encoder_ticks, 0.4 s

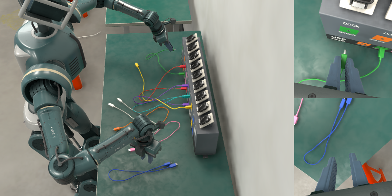R joints 38 71 -35 110 79 -96 -25, 405 -371 177, 4 6 -100, 83 -56 0, 24. L joints 61 63 -72 97 59 -60 38, 550 355 123, 47 0 -88, 0 -100 0, 9. Torso joints 444. Base. Camera 408 -1256 1427, 0 69 -72, 100 -3 -2
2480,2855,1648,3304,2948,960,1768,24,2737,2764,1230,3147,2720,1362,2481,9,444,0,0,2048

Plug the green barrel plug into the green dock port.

2480,2855,1648,3304,2948,960,1768,24,2751,2727,1235,3090,2731,1357,2451,0,444,0,0,2048
